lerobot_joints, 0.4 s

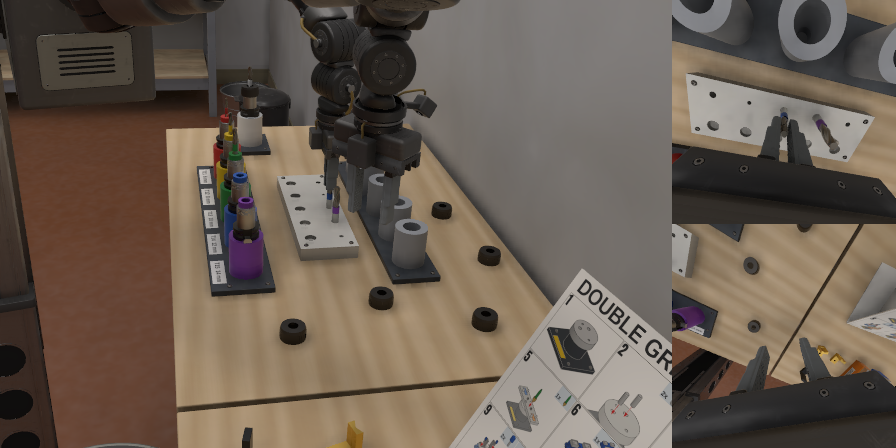R joints 114 56 -127 133 -68 -2 -47, 380 -362 261, 0 0 -100, 49 -87 0, 43. L joints 83 4 -121 79 -58 -1 -25, 517 76 84, 0 0 -100, -20 -98 0, 11. Torso joints 932. Base. Camera -64 -1193 738, 38 80 -47, 92 -40 6
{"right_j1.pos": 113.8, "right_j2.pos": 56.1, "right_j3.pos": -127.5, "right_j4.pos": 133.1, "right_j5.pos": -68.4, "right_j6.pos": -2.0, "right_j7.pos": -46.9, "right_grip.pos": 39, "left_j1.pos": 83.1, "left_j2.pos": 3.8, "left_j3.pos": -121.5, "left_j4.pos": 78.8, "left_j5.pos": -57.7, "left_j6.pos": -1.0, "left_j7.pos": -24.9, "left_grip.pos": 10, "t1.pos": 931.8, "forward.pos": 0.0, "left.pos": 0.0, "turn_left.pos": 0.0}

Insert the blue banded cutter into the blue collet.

{"right_j1.pos": 114.3, "right_j2.pos": 56.2, "right_j3.pos": -127.4, "right_j4.pos": 133.3, "right_j5.pos": -68.7, "right_j6.pos": -1.6, "right_j7.pos": -46.8, "right_grip.pos": 39, "left_j1.pos": 92.0, "left_j2.pos": 5.9, "left_j3.pos": -117.8, "left_j4.pos": 92.9, "left_j5.pos": -62.6, "left_j6.pos": 0.7, "left_j7.pos": -14.9, "left_grip.pos": 0, "t1.pos": 929.3, "forward.pos": 0.0, "left.pos": 0.0, "turn_left.pos": 0.0}
